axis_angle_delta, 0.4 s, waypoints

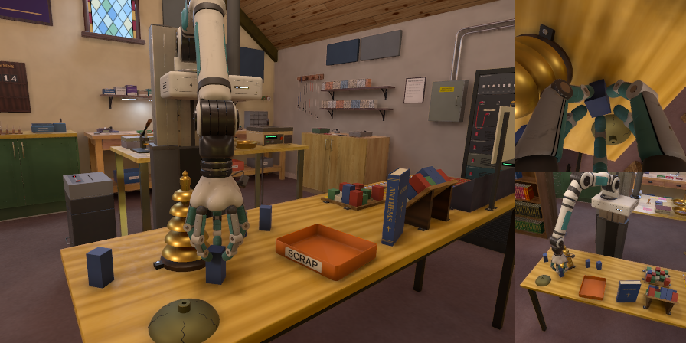R 634 -106 786, 0 0 -100, 95 -31 0, 42, tips 0 -29 147, 27 -9 147, 17 24 146, -17 23 147, -28 -9 146. Camera 1189 -279 1055, -89 41 -19, 42 91 2

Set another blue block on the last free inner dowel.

position: 0.0 0.0 -0.1; gripper: 1.8; thumb: 0.0 0.8 0.0; index: -0.8 0.3 0.0; middle: -0.5 -0.6 0.0; ring: 0.5 -0.7 0.0; little: 0.6 0.2 0.0
